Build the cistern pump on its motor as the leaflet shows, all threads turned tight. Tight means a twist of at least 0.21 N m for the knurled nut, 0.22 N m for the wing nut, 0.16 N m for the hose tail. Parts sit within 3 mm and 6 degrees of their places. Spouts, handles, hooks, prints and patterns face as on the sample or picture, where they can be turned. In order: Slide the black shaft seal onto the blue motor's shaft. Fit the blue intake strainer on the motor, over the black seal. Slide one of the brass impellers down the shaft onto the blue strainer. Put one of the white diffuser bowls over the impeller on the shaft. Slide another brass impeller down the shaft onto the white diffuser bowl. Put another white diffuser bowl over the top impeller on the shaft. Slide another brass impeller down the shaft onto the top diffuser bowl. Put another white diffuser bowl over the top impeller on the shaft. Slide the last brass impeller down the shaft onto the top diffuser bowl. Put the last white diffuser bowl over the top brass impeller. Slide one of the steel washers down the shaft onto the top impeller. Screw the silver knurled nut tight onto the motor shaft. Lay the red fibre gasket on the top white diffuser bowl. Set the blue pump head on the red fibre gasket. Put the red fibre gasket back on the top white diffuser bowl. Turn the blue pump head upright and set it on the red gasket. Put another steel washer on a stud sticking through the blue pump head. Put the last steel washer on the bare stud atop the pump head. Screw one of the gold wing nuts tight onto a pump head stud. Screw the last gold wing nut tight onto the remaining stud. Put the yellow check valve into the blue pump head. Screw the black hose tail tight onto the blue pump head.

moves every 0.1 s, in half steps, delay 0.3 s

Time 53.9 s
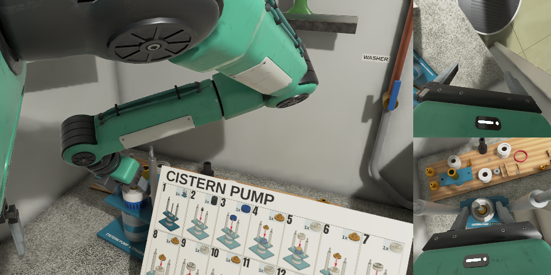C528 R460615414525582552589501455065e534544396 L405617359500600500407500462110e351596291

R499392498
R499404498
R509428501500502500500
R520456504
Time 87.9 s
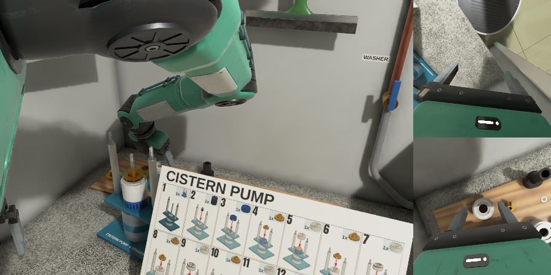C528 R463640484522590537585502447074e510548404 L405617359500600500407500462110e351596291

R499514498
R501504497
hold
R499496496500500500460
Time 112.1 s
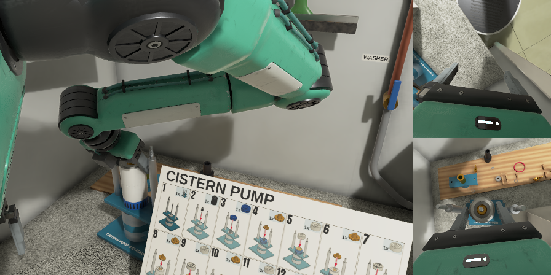C528 R460602414521582554593501462065e539544393 L405617359500600500407500462110e351596291

R517438518493510504500
R525452525489514506500
R532470527486514507500
R537494523484512508500
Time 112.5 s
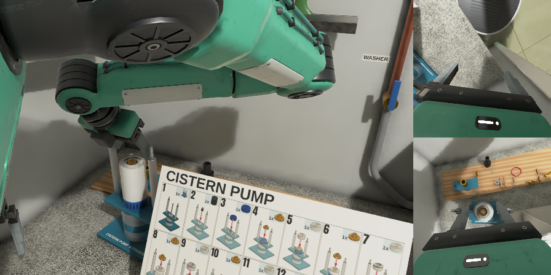C528 R461590415521583552592502460065e541540394 L404617359500600500407500462110e351596291

R546520516482510510500
R554546509479506512466
R564564508474504515500
R570576506472504518500
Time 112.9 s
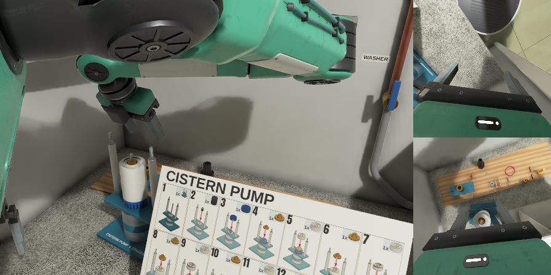C528 R469587421520590538587501451065e551532390 L404617359500600500407500462110e351596291

R572578507474504517500
R572580507477504514500
R570578508479502513500
R570578508483502512500
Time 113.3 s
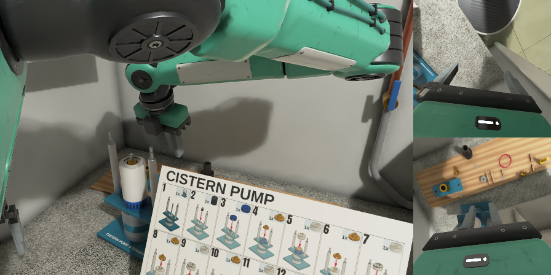C528 R482601423512597521586501448031e560528383 L405617359500600500407500462110e351596291

R570580508488500508500e514494485
R568580506491500505500
R566580507493500504500
R556578504495500504500
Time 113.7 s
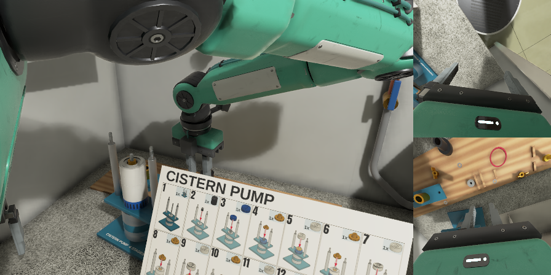C528 R497618425503600507584501446031e567525376 L404617359500600500407500462110e351596291

R539572502497500503500
R519558500
R506544498
R499524498
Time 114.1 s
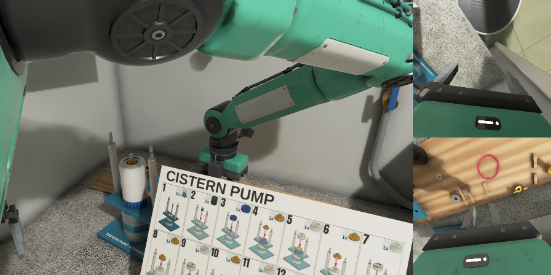C528 R510636427499600501584501447031e567527374 L405617359500600500407500462110e351596291

R499508496
hold
hold
R499498498
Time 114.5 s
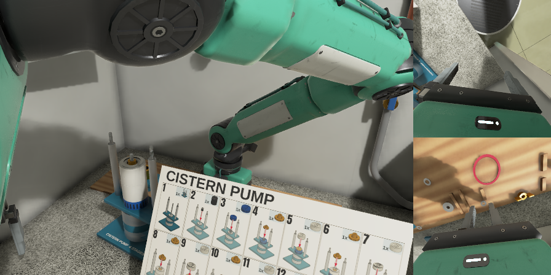C528 R511644428499600501585502447031e565532375 L404617359500600500407500462110e351596291

R499502498
R501508497
R502514495499500498500
R502520495
R501520496
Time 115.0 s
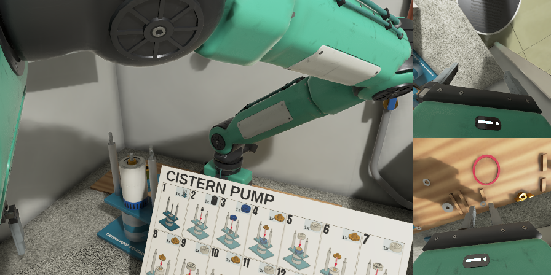C528 R512645428499600501584502447031e565533375 L405617359500600500407500462110e351596291

R499516496
R499508498
R499502498
R499502498500500500469
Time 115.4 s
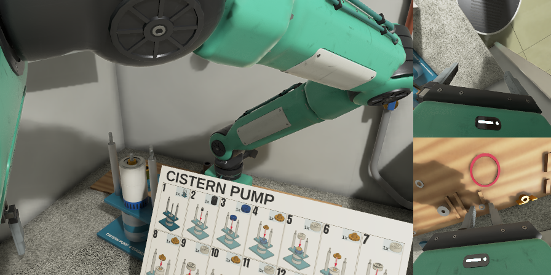C528 R512649427499600501585501447031e564535375 L405617359500600500407500462110e351596291

hold
hold
hold
R499496498
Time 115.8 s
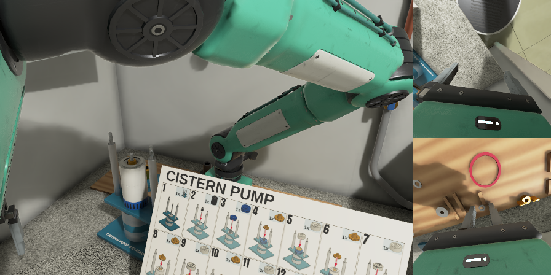C528 R512650427499600501585501447025e563535376 L404617359500600500407500462110e351596291

R499484498
R497462499
R495440498
R484430495
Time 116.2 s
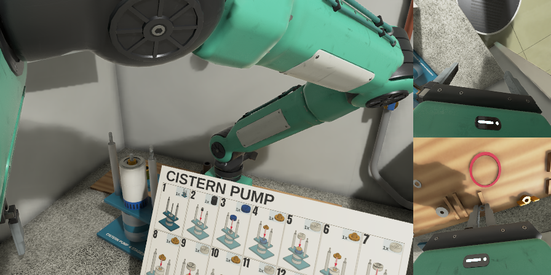C528 R512650427499600501585501447014e563535376 L405617359500600500407500462110e351596291

R469426489
R452424485
R439424483
R430424480
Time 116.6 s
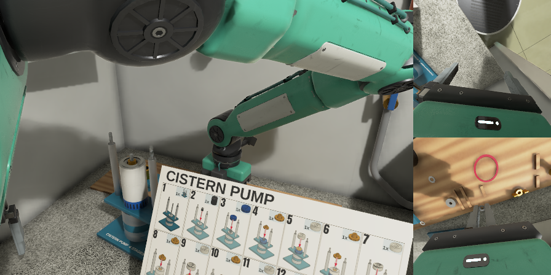C528 R510638427499600501585501447014e566530374 L405617359500600500407500462110e351596291

R428422480e489490518
R427422478
R427422478
R427422478
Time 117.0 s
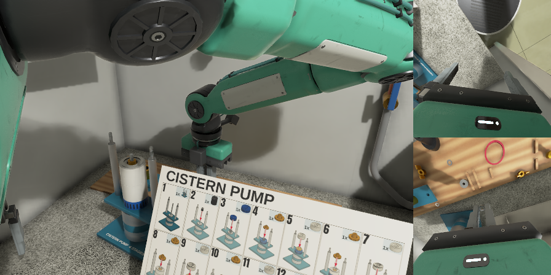C528 R497621423500600501585501447014e567526375 L404617359500600500407500462110e351596291

R427424478
R427422478
R425422477
R430428480
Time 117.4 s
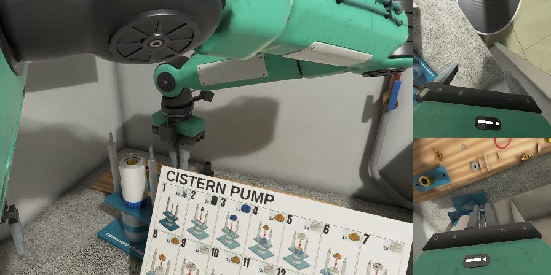C528 R481603418500600501585501447014e563525381 L405617359500600500407500462110e351596291

R439436481
R448454484498502501500
R459478486
R473506490
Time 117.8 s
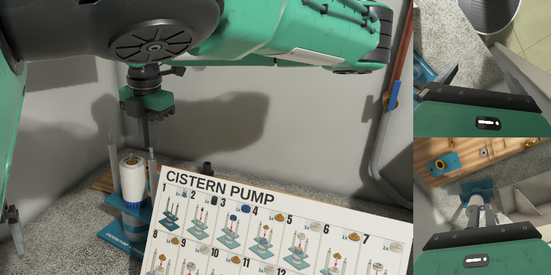C528 R468590415500600501585501447014e557527386 L404617359500600500407500462110e351596291

R487526492
R494532494
R497526497
R497514499
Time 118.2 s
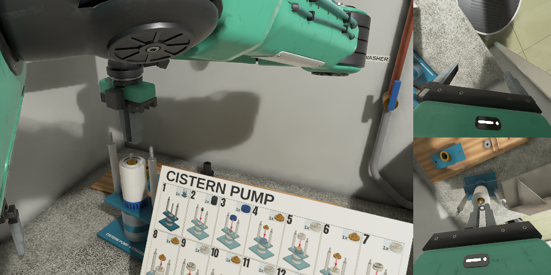C528 R460587413500600500584500446014e551529391 L404617359500600500407500462110e351596291

R499504498
hold
hold
hold
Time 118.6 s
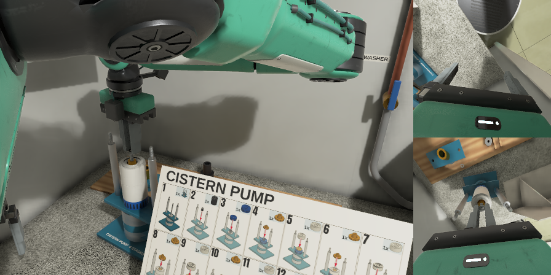C528 R460592413499600500584501446014e550532391 L405617359500600500407500462110e351596291

R497502497
R495506498
R495508498502498499500
R495508498
R497506497
R499506496
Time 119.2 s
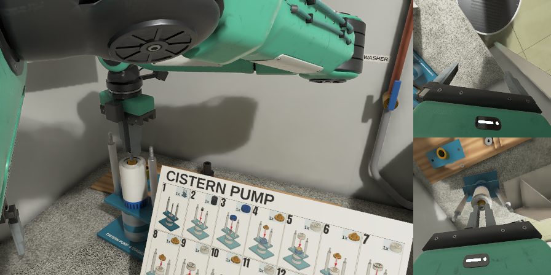C528 R460593413499600500584501446014e550532391 L405617359500600500407500462110e351596291

hold
hold
hold
R499504498
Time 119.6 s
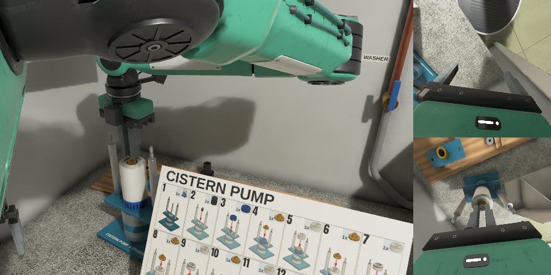C528 R459595413500600501585501447014e550533391 L405617359500600500407500462110e351596291

R499510498
R499512496
R499510496500500500514
R499506498
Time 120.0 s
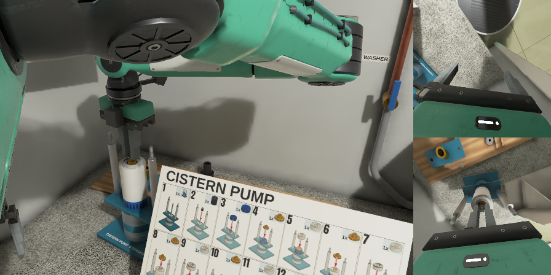C528 R459596413500600501585501447014e550533391 L404617359500600500407500462110e351596291

hold
hold
R499496498
R499484498
